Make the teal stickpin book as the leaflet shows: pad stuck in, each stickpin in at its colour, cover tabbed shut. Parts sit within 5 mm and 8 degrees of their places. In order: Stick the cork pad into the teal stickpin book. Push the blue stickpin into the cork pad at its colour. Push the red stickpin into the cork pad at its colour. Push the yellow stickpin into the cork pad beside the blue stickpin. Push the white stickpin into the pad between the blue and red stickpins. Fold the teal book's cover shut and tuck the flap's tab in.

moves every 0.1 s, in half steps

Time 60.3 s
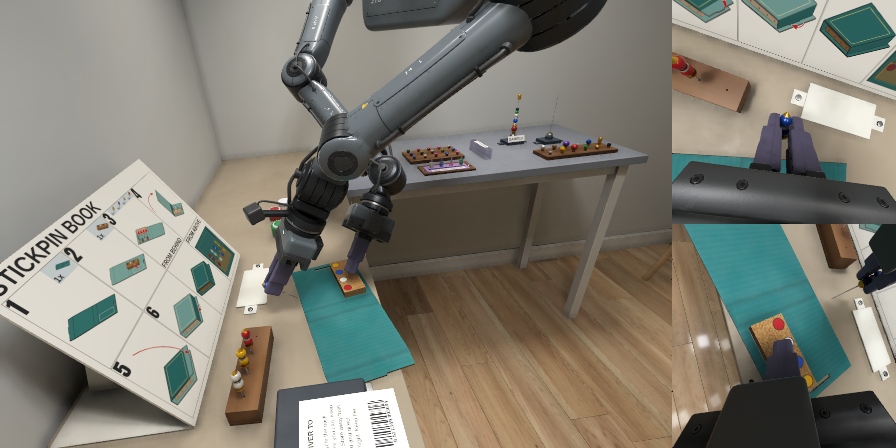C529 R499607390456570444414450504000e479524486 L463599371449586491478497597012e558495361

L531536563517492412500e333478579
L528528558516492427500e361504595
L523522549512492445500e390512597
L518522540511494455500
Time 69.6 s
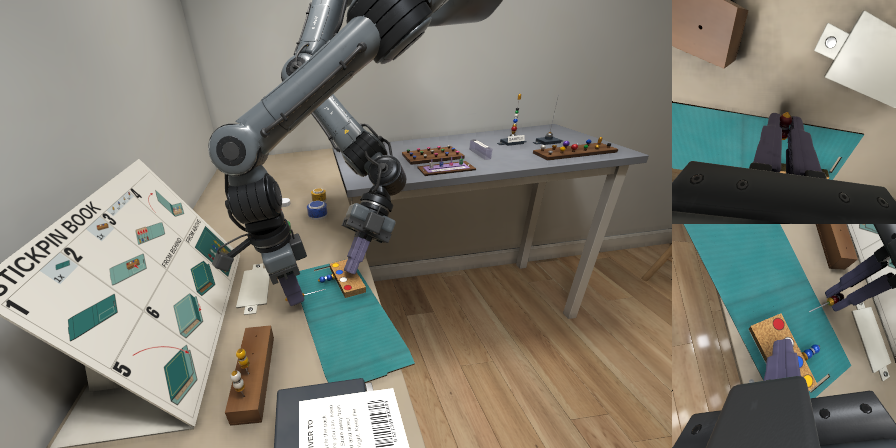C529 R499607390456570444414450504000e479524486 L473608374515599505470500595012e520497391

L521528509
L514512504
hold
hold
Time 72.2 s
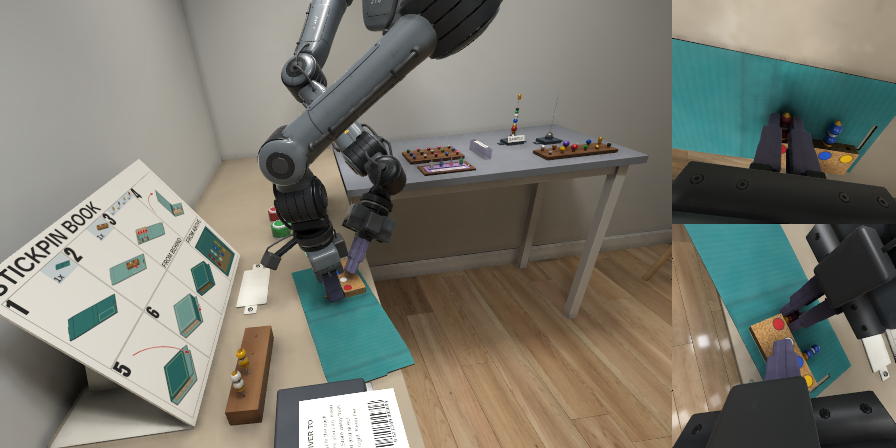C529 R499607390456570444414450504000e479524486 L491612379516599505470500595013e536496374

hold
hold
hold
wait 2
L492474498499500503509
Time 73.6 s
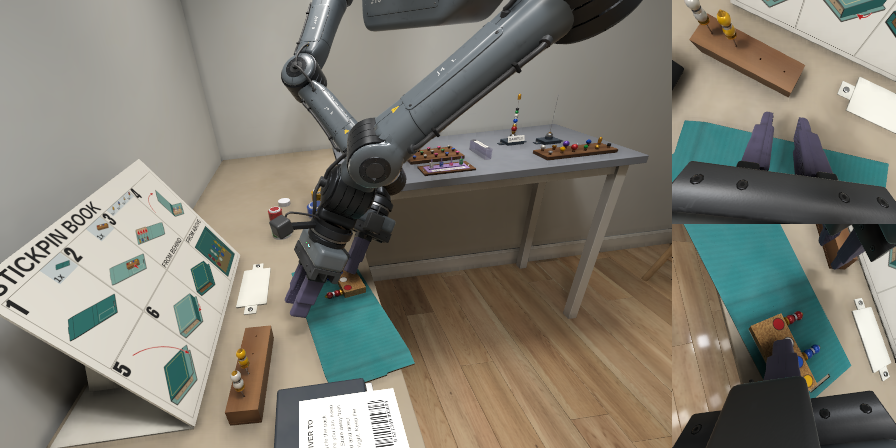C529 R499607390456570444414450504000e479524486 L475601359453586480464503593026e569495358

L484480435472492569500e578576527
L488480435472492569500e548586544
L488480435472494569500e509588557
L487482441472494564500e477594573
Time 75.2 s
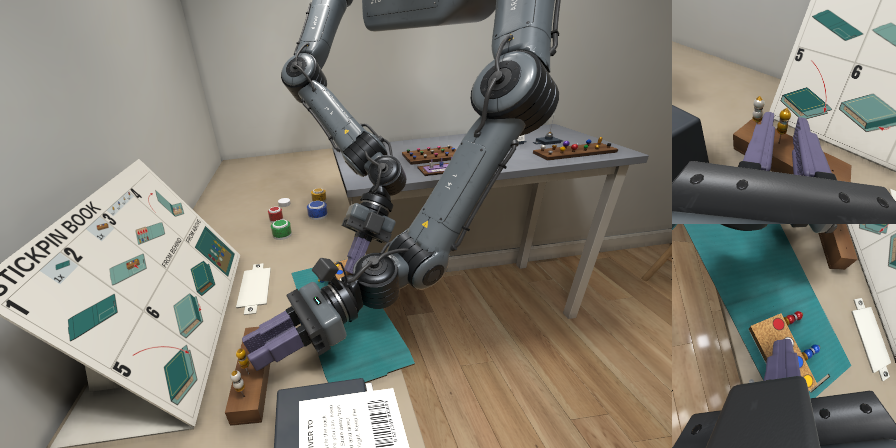C529 R499607390456570444414450504000e479524486 L462597333412518456455499589024e564526383

L487506494
L496502498
hold
L500500500
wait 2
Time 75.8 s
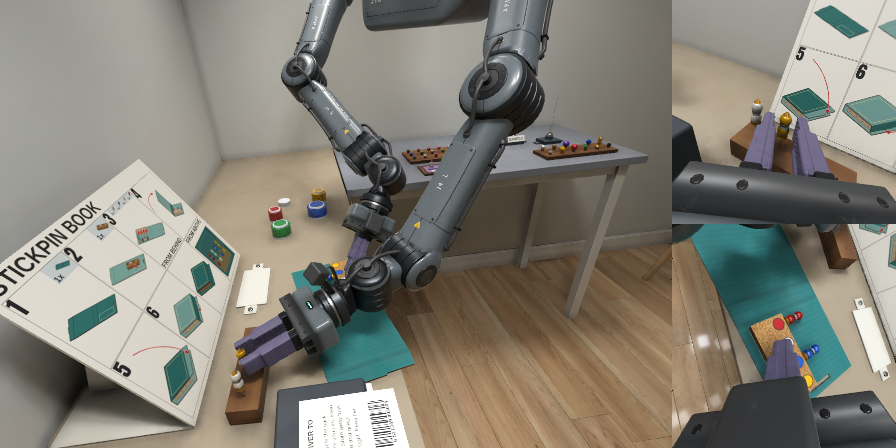C529 R499607390456570444414450504000e479524486 L459598332412519456455500589023e561526385

L500502500500500500477
hold
L501500502
L503500501
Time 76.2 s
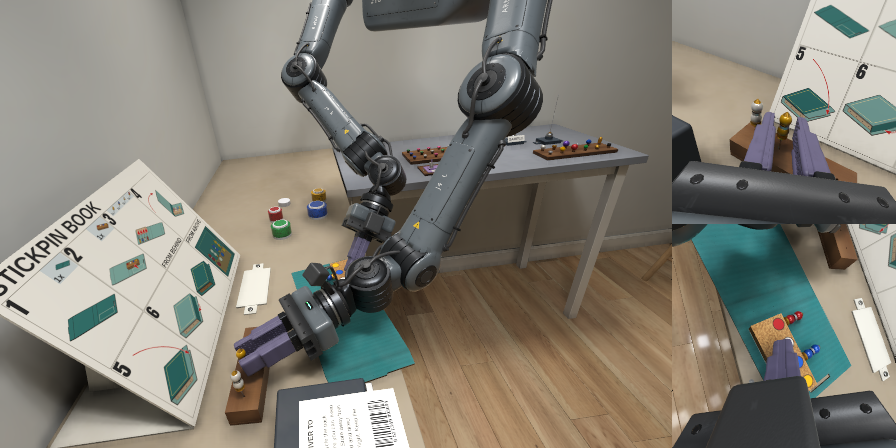C529 R499607390456570444414450504000e479524486 L459598332412519456455500589018e561526385

hold
hold
L500498500
L500486500
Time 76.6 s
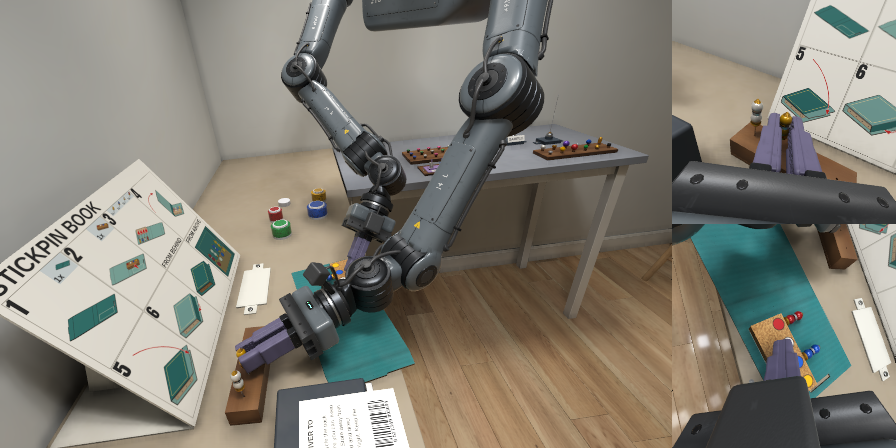C529 R499607390456570444414450504000e479524486 L459598332412519456455500589012e561526385

L500472500
L502456499
L501448502502502499500
L502462515505502488500
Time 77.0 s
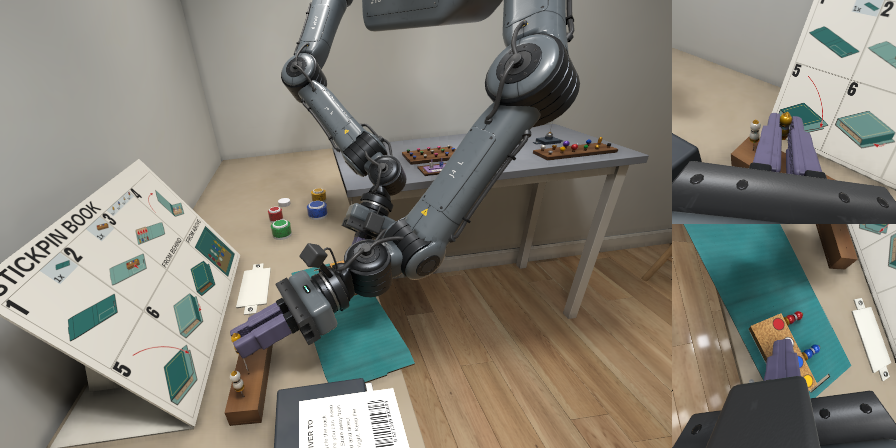C529 R499607390456570444414450504000e479524486 L459589332412519456455499589012e568520375

L502486536510502473500
L505514569518504455500
L510536594526508437500e507438455
L514542605528510431500e472434463
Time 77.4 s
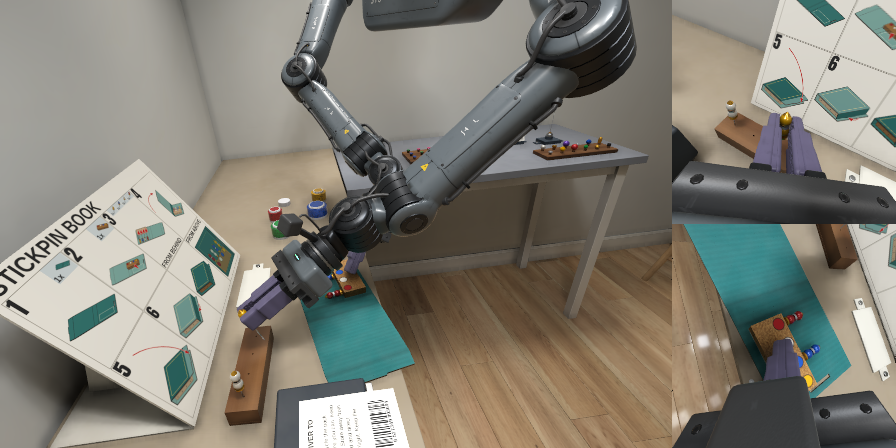C529 R499607390456570444414450504000e479524486 L459590343420546461457501590012e573507364

L517540603528508431500e434436478
L517538603527506430500e393444499
L519536602527506427500e371458525
L522534600527506427500e367484553
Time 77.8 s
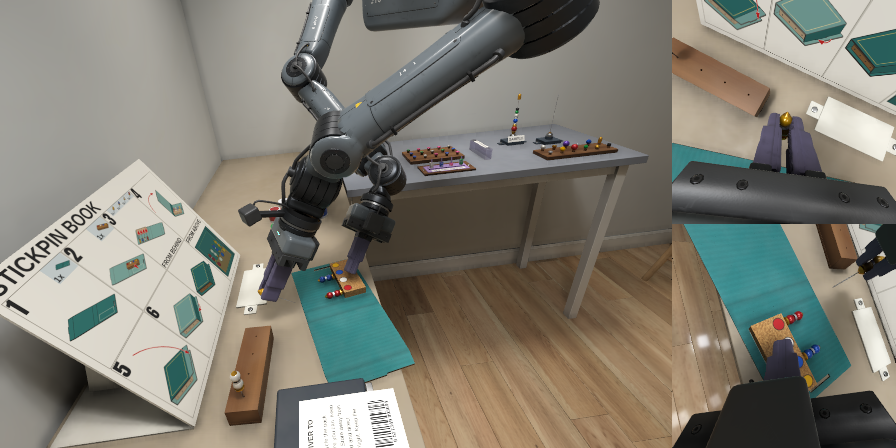C529 R499607390456570444414450504000e479524486 L462598366452585479464503593012e554496363

L524532599526506428500
L522528596524504433500
L521524585521502444500
L521526569516502456500
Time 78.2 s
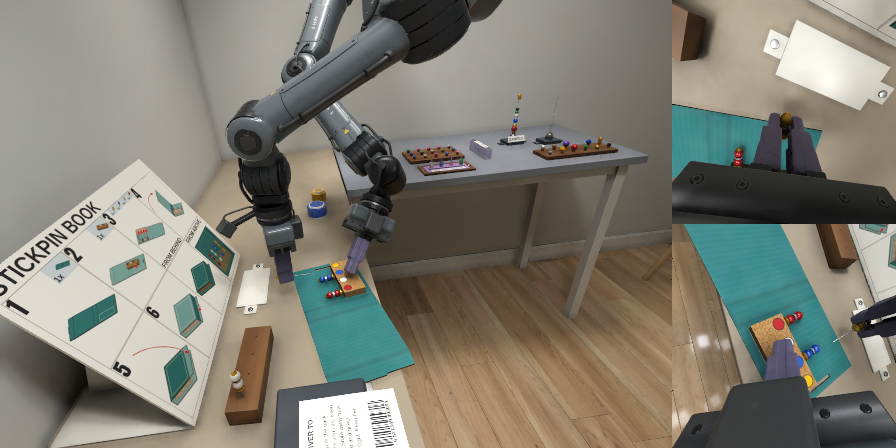C529 R499607390456570444414450504000e479524486 L468605388504600500470501595012e527498383

L521532545510502473500e440514589
L521534525e479514540
L518522508501500497500e501510506
L512510505
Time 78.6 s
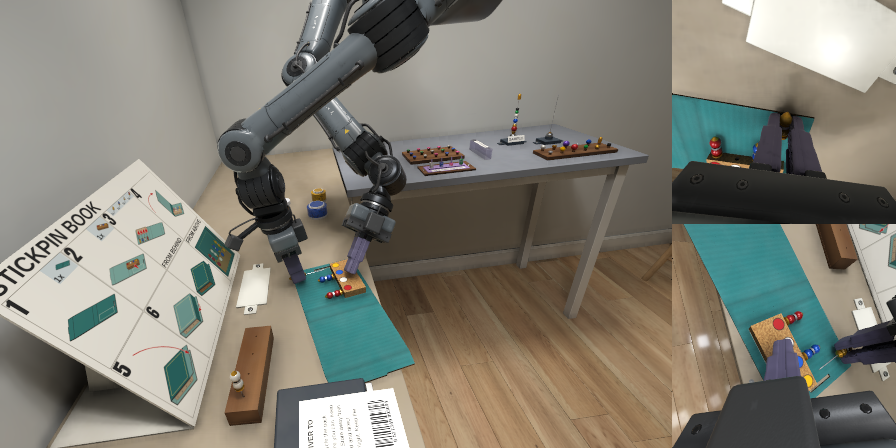C529 R499607390456570444414450504000e479524486 L472611394517598505471500596012e520501394

hold
L503500501
hold
hold
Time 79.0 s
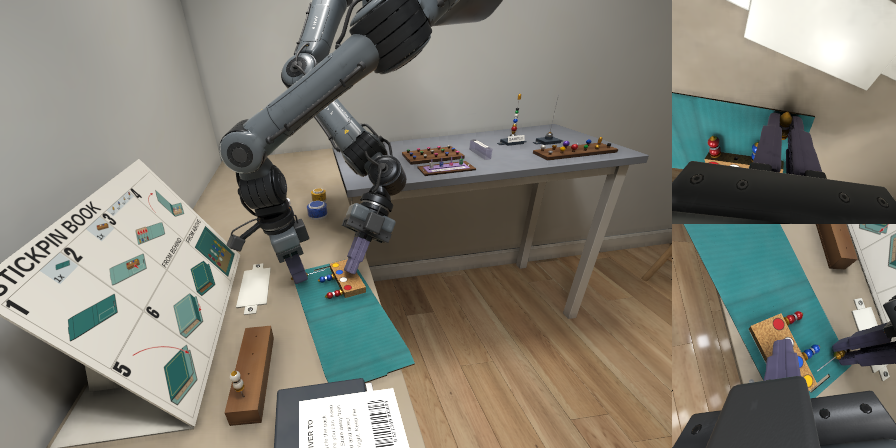C529 R499607390456570444414450504000e479524486 L473612395517598505471500596012e521501393

L505502501501498502500
L511504503499498503500
L515504505
L516502507
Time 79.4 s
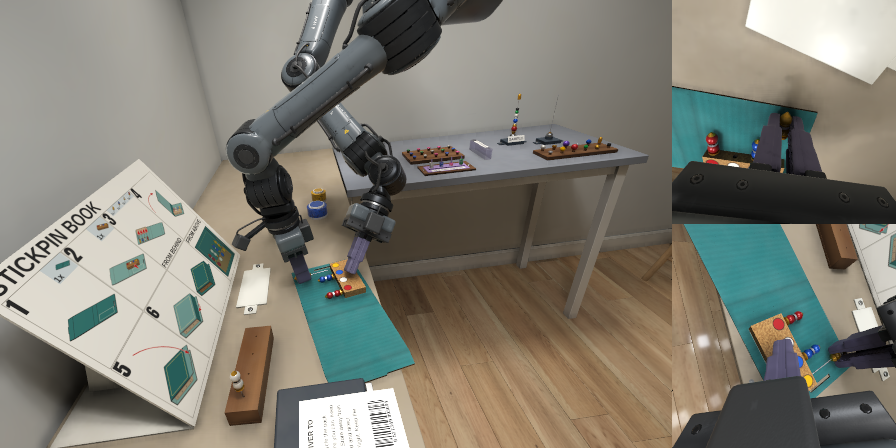C529 R499607390456570444414450504000e479524486 L475612395515599505470500595012e523501390

L520500507
L525500507
L528502509
L531502510
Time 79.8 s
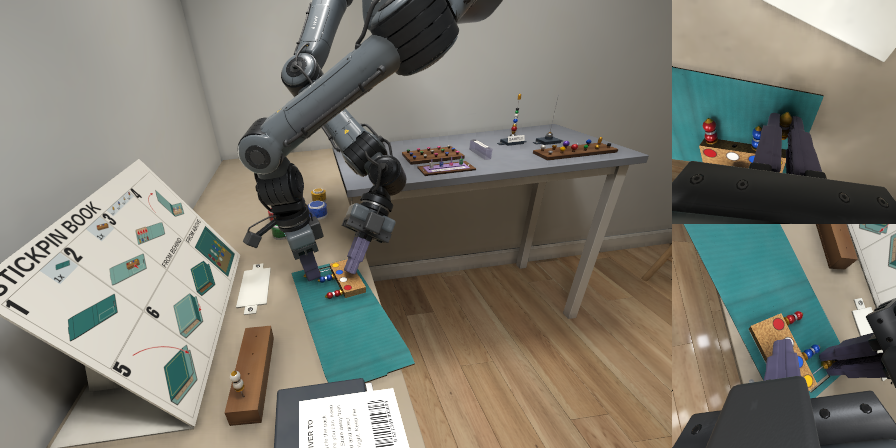C529 R499607390456570444414450504000e479524486 L479612397515599505470500595012e528501385

L530500508
L526500508
L517500506
L511502503
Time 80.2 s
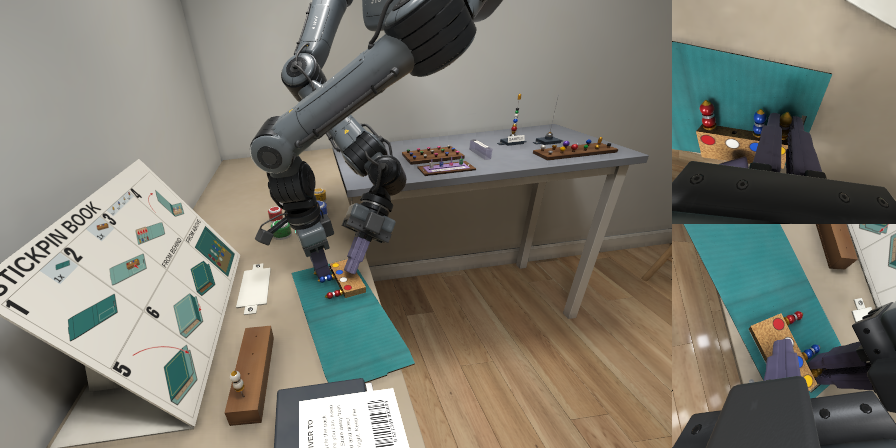C529 R499607390456570444414450504000e479524486 L485612398515599505470500595012e532501381

L505502501
L504500502
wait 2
L500500500500500500510
L500500500500500500505
hold
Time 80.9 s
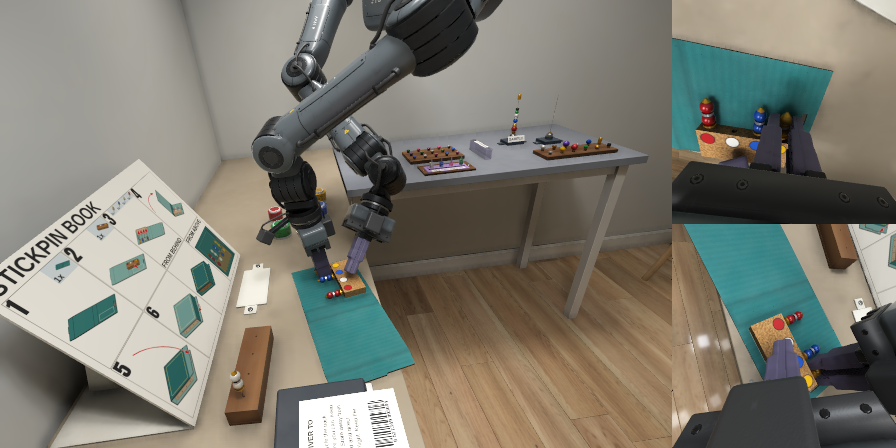C529 R499607390456570444414450504000e479524486 L485612398515599505470500595012e532501380

hold
hold
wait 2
L503502501
hold
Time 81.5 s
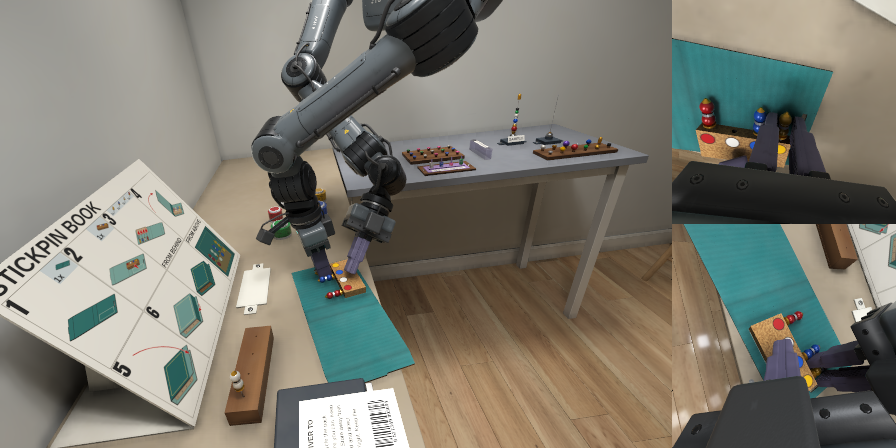C529 R499607390456570444414450504000e479524486 L485612398515599505470500595017e532501380

hold
hold
L494476497499500503509
L482452489499500505500
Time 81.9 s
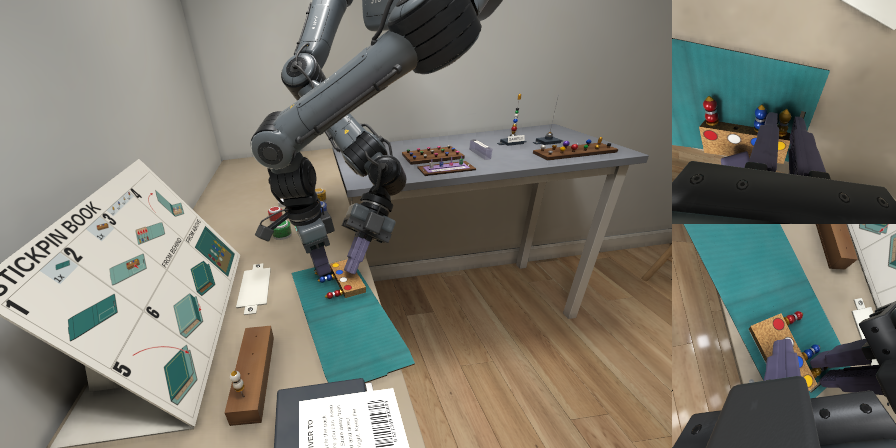C529 R499607390456570444414450504000e479524486 L485610398514599505470500595017e533500379

L457456465493498520500
L439474441485496538500
L451484413478494554500
L471488397471490562500
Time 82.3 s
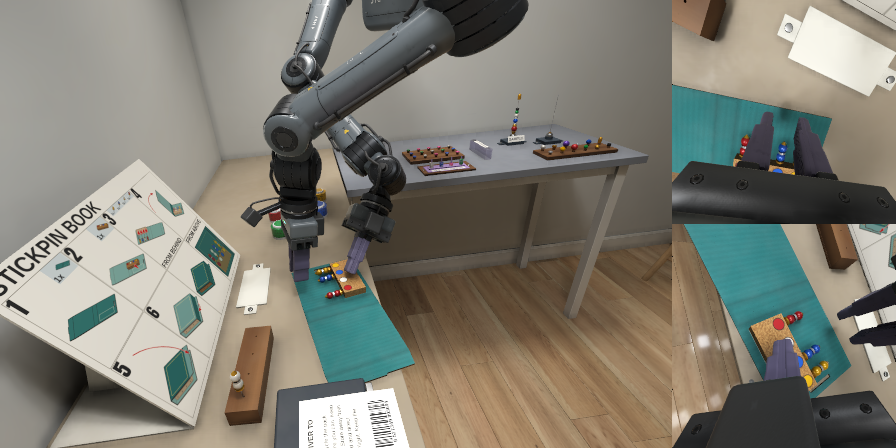C529 R499607390456570444414450504000e479524486 L473603382482598491466503594026e542495369

L485488393470488565500
L487486400472488564500e611510460
L491486399472488560500e594518479
L495486402473488557500
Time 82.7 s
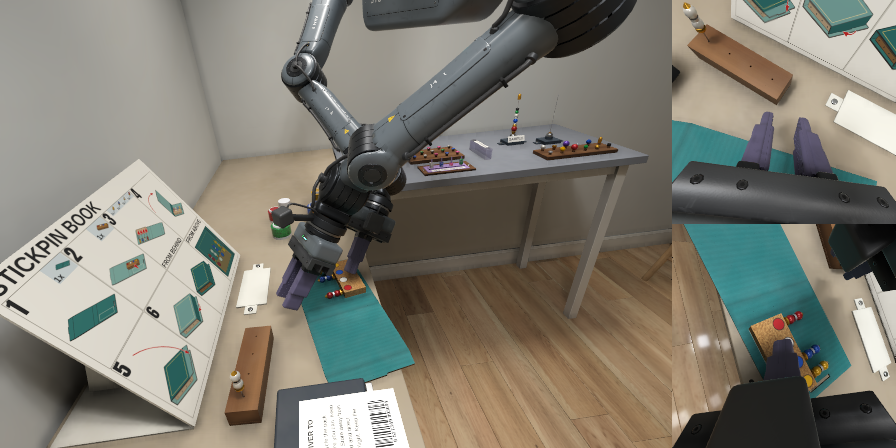C529 R499607390456570444414450504000e479524486 L471600363448580470457505590026e565497360

L495484402472488560500
L495482399470488561500e526558525
L498480400470488561500e508574542
L499482409473490554500
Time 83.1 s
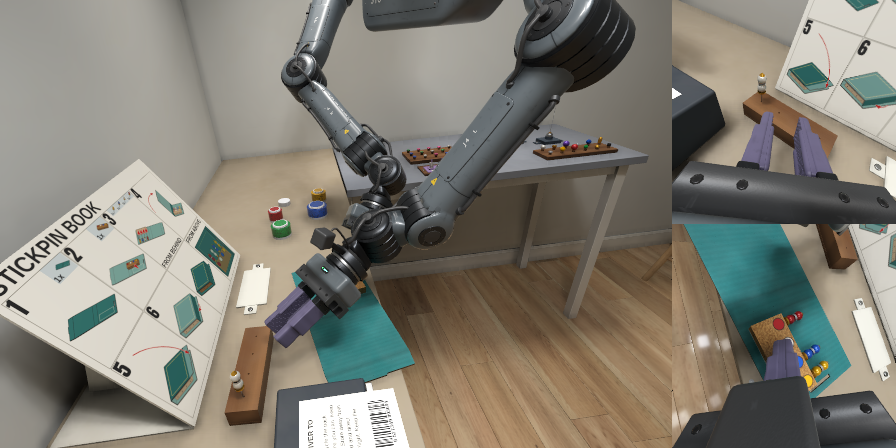C529 R499607390456570444414450504000e479524486 L470596338423537449446502584026e570507365

L494488425477492545500
L484502447485494529500
L478514469492498514500
L482512485
